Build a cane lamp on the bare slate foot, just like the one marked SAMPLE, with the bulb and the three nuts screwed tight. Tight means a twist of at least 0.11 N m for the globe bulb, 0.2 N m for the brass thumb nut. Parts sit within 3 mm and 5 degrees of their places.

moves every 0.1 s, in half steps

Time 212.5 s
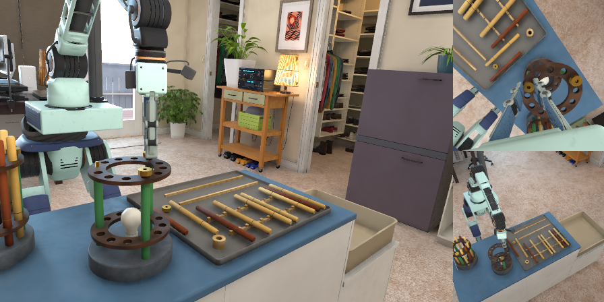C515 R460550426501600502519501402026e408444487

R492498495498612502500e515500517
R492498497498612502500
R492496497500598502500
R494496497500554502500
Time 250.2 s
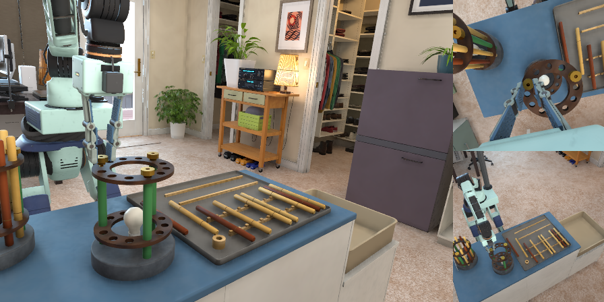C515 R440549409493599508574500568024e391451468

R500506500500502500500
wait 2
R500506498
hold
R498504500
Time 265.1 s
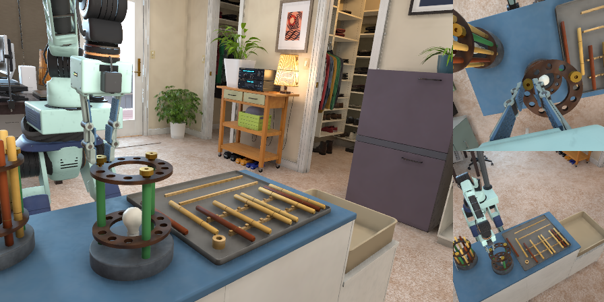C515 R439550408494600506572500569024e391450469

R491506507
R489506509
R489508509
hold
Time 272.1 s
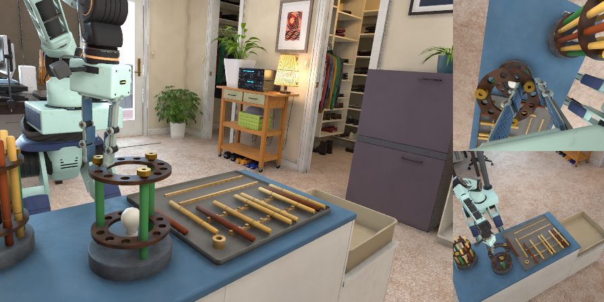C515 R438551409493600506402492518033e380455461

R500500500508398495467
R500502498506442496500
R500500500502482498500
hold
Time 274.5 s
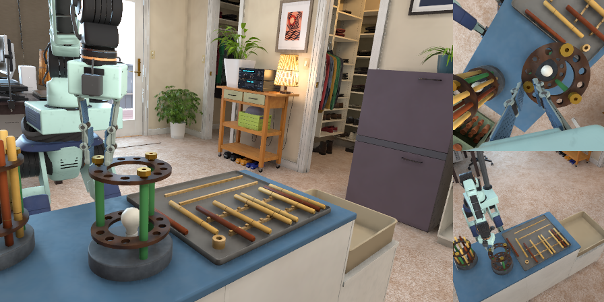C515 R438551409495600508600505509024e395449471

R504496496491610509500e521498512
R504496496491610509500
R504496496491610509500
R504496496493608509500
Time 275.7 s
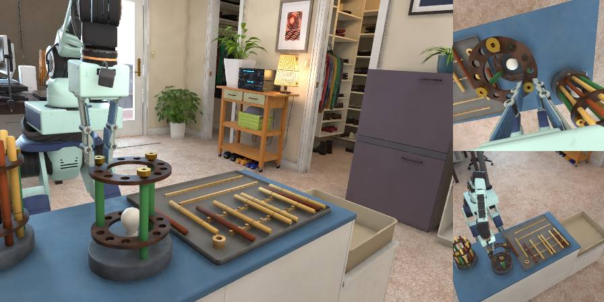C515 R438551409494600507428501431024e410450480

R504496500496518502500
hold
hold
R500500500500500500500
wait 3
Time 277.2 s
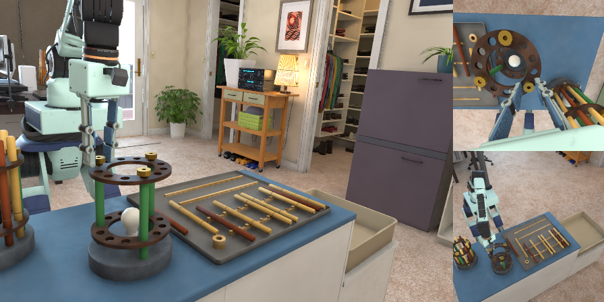C515 R438551409494600506447502415033e409450480

R500498500507388493500
R500500500507388493500
R500500500507388493500
R500500500507390493500
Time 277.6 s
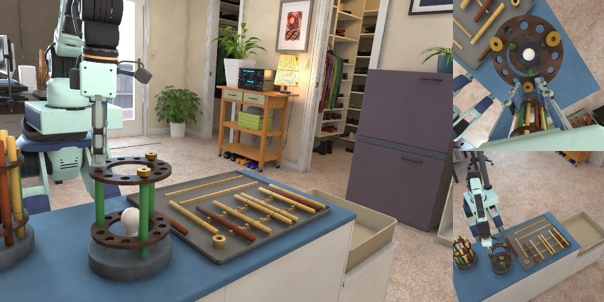C515 R438551409494600506528508404033e404449477

R500500500507390493500
R500502500507390493500
R498502500507388493500
R498500500507388493500e472502482
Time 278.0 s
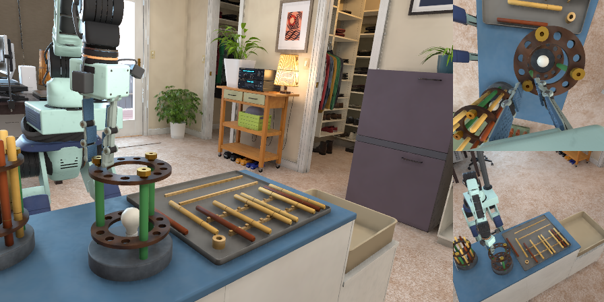C515 R438551409494600507591508459033e399449474

R500500500507392493500
R500500500507392493500
R500500500507390493500
R500500500507388493500
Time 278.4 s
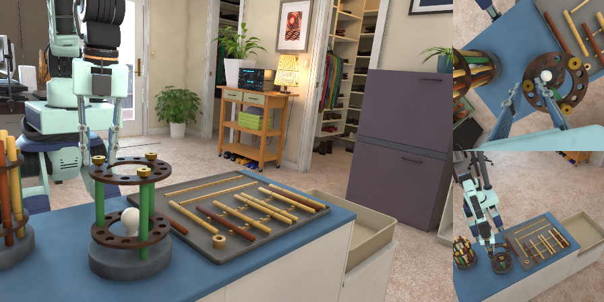C515 R438551409494600507587502549033e394450470

R500500500507390493500
R500500500507390493500
R500500500507392493500
R500502500507388493500e474508482
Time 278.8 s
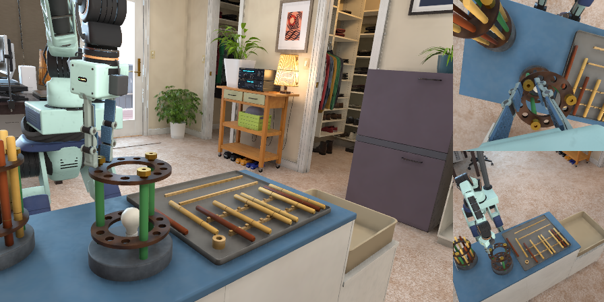C515 R438551409493600507521495598033e390451468

R500502500507388493500
R498500500507390493500
R500500500507388493500
R500502500507390493500
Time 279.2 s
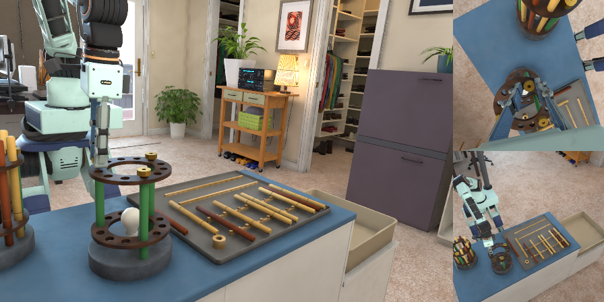C515 R438551409493600506440491580033e384453464

R500502500507392493500
R500500500507390493500e475514484
R500500500507394493467
R500500500504432496500
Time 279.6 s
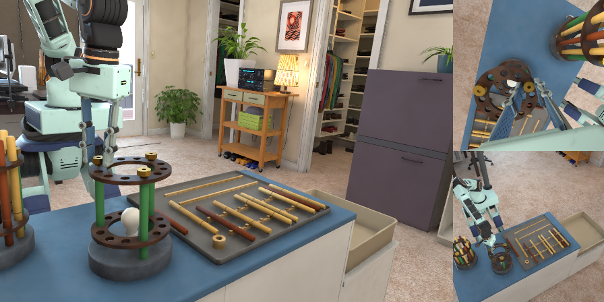C515 R438551409493600506401492515026e380456461

R500500500502474498500
hold
R500500500500506500500
R502500500496544504500
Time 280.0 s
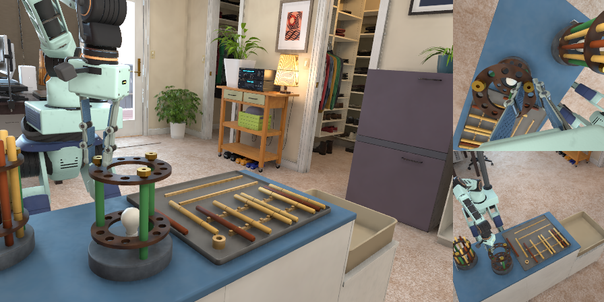C515 R438551409494600506401493515024e379456460

R502500500495586506500
R502500500493608507500
R502500500493614509500
R502500500493612509500
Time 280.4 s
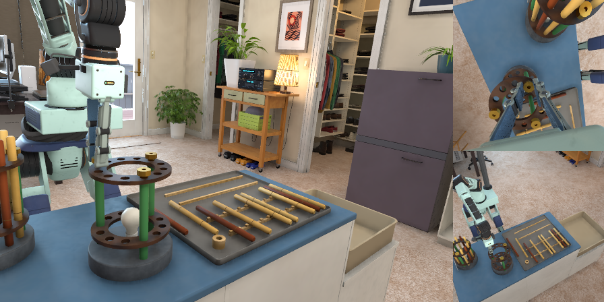C515 R438551409494600506434491575024e383453463

R504500500493612509500e521494512
R504500500493614509500
R504498500493612507500
R504498498493612507500
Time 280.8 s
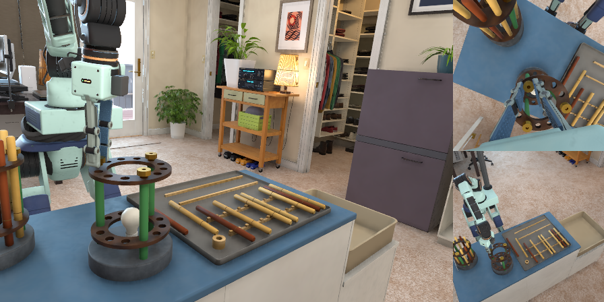C515 R438551409493599507523494597024e388452466

R504498498491614507500
R504498498491612507500
R504498498491614507500
R504498496491614507500
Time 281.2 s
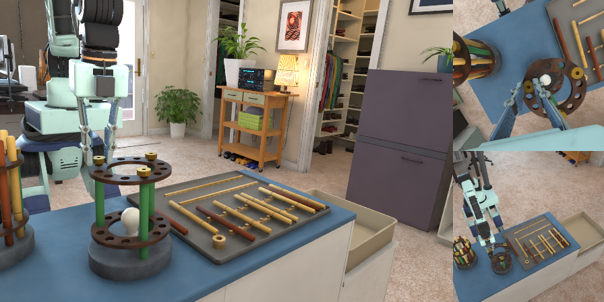C515 R438551409494599508583500556024e392450470

R504498496491614509500
R504498496491612509500
R504498496489614509500
R504496496489612509500
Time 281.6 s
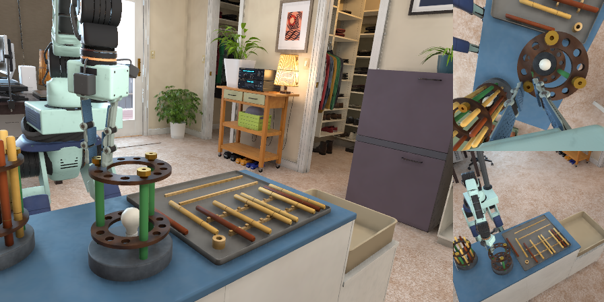C515 R438551409495600507593507464024e398449473

R502496496491612509500e521498514
R502496496493614509500
R502496498493612509500
R502496498493612509500
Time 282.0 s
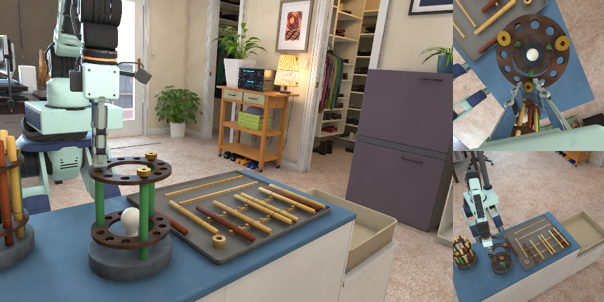C515 R438552409495600507543508410024e402449476

R502496498493612507500
R502496498493610507500
R502496498493610509500
R502496498493612509500
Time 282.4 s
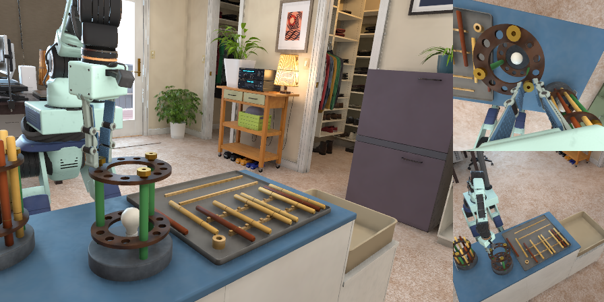C515 R438552409494600507451503413024e408450479

R502496500493606507500
R502496500492568505500
R502496500496524504500
R502496500498504502500
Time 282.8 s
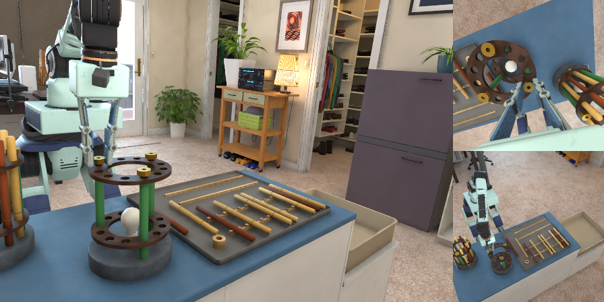C515 R438552409494600506420499440024e411451481

hold
R502496500498500500510
R502496500498500500509
hold
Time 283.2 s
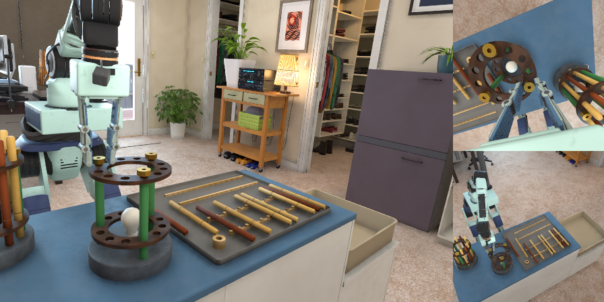C515 R438551409495600506420499440032e411451482

hold
R500500500500494500500
R500500500502456498500
R498502500506414496500
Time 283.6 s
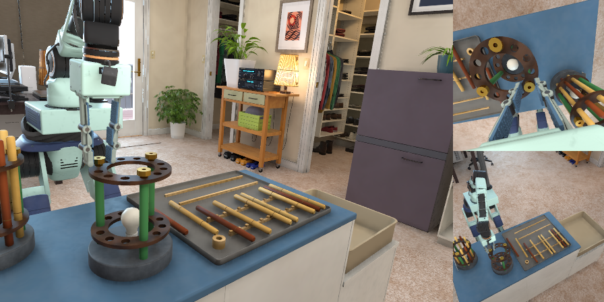C515 R438551409494600505436500423033e411450481

R498502500508396495500e470494482
R498500500507390493500
R500498500507390493500
R500500500507390493500
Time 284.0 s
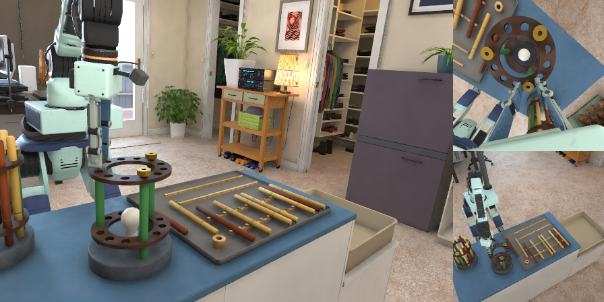C515 R438551409494600506514507401033e405449478

R500500500507390493500
R498500500507390493500
R500500500507388493500
R500500500507390493500
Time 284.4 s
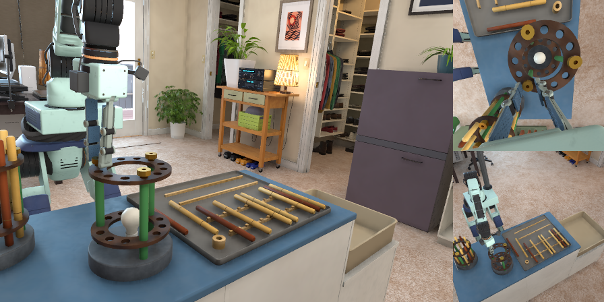C515 R438551409494600507583509445033e400449475

R500502500507392493500
R500502500507390493500
R500500500507390493500
R500500500507390493500e473504484
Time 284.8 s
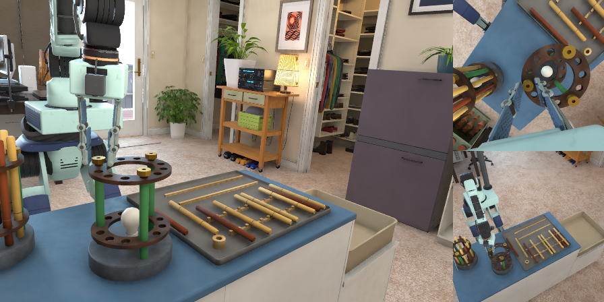C515 R438551409494600507596504526033e396450472

R500500500507390493500
R498500500507388493500
R500500500507390493500
R500500500507390493500
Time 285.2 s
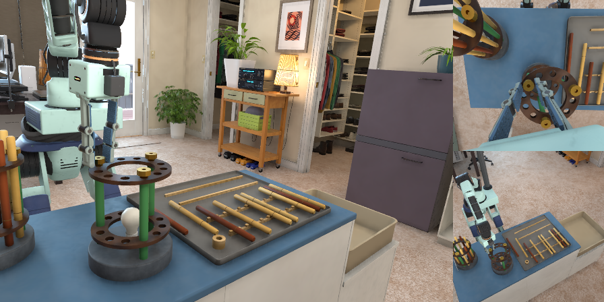C515 R438551409493600507544497590033e390451468

R500502500507390493500
R498502500507390493500
R500500500507390493500
R500500500507390493500e474512482
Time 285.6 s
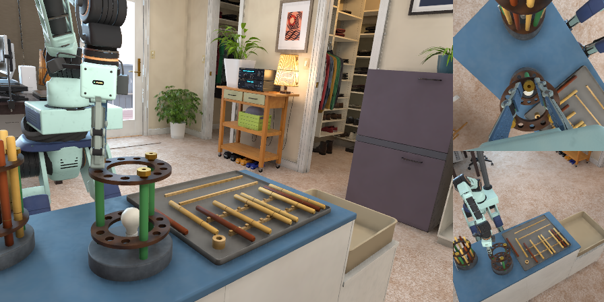C515 R438551409493600506463491592033e386452465

R500500500507390493500
R498500500507390493500
R500500500507390493500
R500502500507394493467
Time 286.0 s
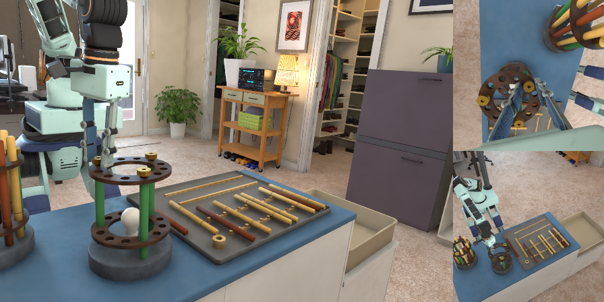C515 R438551409493600506406492533033e381455462

R500502500504432496500
hold
R500500500
R500500500500500500500
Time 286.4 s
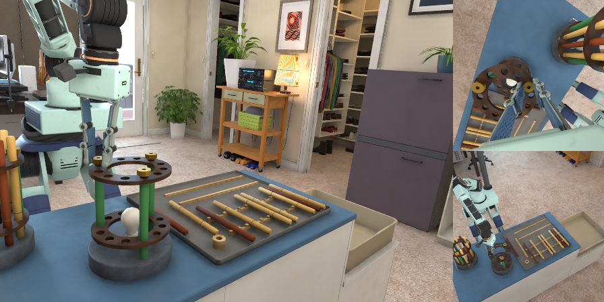C515 R438551409494600506401493514024e379456461

hold
R500500500500506502500
R500500500498542502500
R500500500495586506500
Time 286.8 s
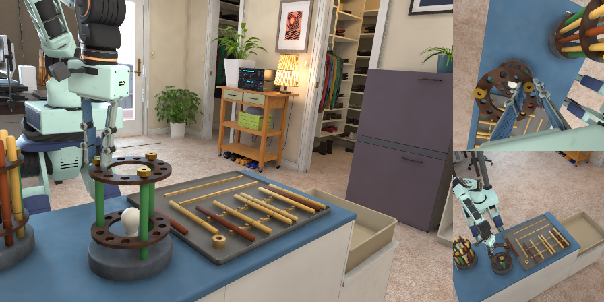C515 R438551409494600506407493536024e380455461

R500500500493608509500e521492512
R502500500493610509500
R502498500493612509500
R502498500493612509500
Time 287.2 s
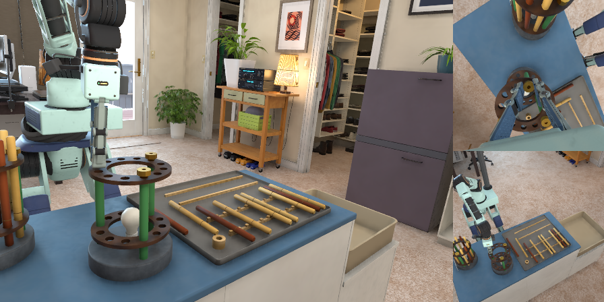C515 R438551409493600506465492593024e384453464

R502498500493610509500
R504498498493610507500
R504498498493612507500
R504498498493610507500
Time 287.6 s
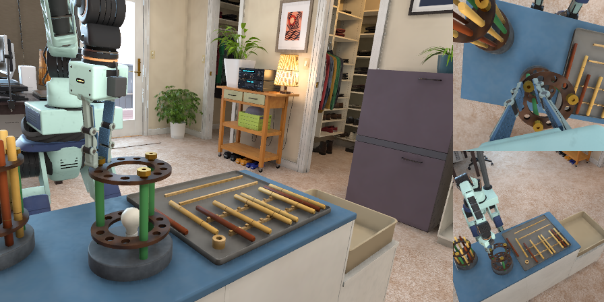C515 R438551409493599507537496593024e390451467

R504498498491612507500
R504498498491610507500
R504498496491610507500
R502498496491612509500e517494515
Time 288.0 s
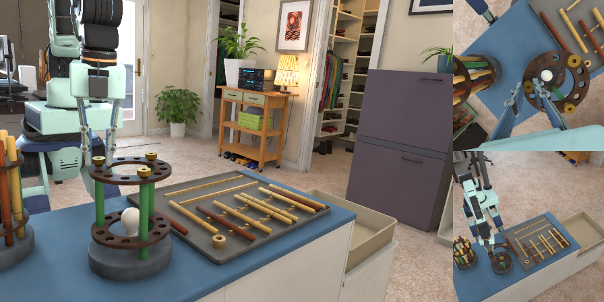C515 R438552409494599508597503523024e394450471

R502496496489610509500
R502496496491610509500
R502496496491610509500
R502496498491610509500
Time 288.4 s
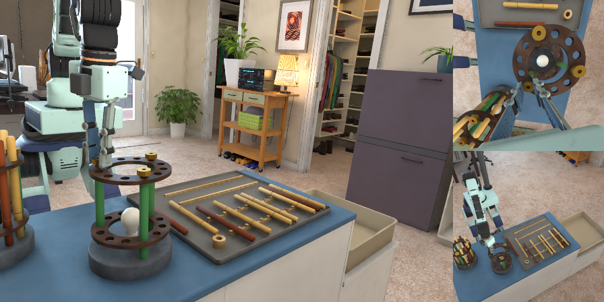C515 R438552409495600507587508452024e398449474

R502496498493612509500
R502496498493612509500
R502496498493610509500
R502496498493610509500
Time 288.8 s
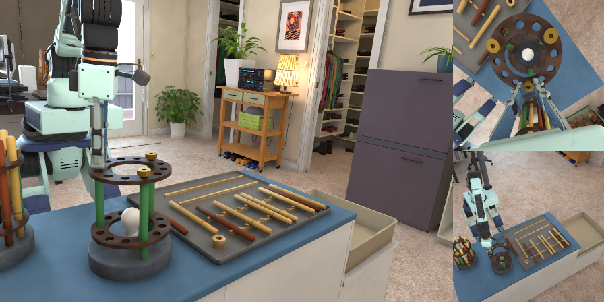C515 R438552409495600506521507403024e404449477

R502496498493612507500
R502496498493610507500
R502496498493610507500
R502496498493606507500e521504512
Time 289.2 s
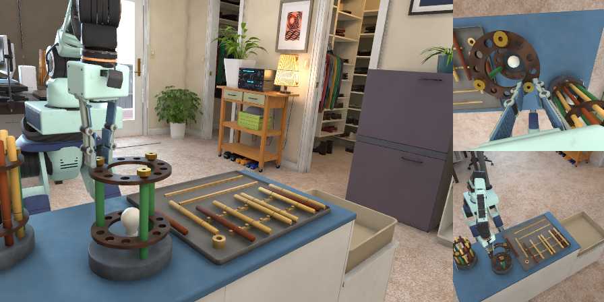C515 R438552409495600506441502420024e410450480

R502496500495568506500
R502496500496526504500
hold
hold
